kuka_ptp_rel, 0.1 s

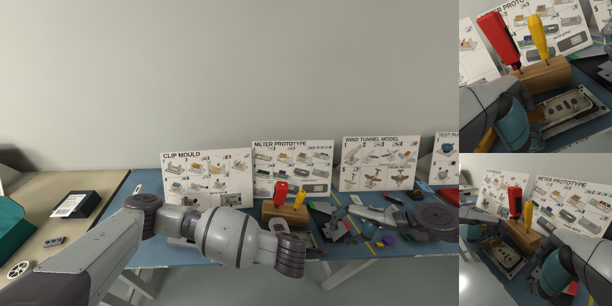R joints 72 100 -96 118 126 -27 -30, 395 -439 91, -16 39 -91, 93 37 0, 34, tips 21 31 153, 30 86 154, 6 86 154. L joints 67 10 -100 118 16 -97 112, 407 -222 18, 0 -18 -98, -100 -3 0, 14, tips 24 -34 133, 26 -82 135, 9 -55 81. Torso joints 552. Base. Camera 136 -3 686, 79 -3 -61, -4 -100 0

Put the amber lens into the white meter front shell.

R: GRIP(34.2)
L: GRIP(15.6)
L: SET_thumb({thumb_x 0.0, thumb_y 1.0, thumb_z 0.1})
L: SET_index({index_x 0.0, index_y -1.0, index_z 0.0})
